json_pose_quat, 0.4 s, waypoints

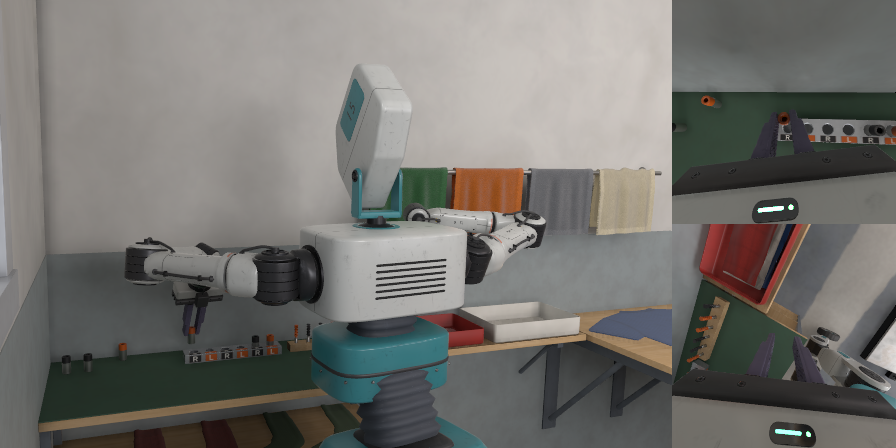R 327 -268 170, 14 -2 -99, -97 -22 -13, 34. L 641 244 84, 47 1 -88, 2 -100 0, 21. Base. Camera -1044 706 609, 87 -48 -13, -48 -88 2
{"right": {"position": [0.327, -0.268, 0.170], "rotation": [0.038, -0.778, 0.625, -0.059], "gripper": 0.034}, "left": {"position": [0.641, 0.244, 0.084], "rotation": [0.004, -0.970, -0.010, -0.242], "gripper": 0.021}, "base": [0.000, 0.000, 0.000]}

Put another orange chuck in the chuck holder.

{"left": {"position": [0.612, 0.152, 0.081], "rotation": [-0.013, -0.970, 0.051, -0.239], "gripper": 0.000}}
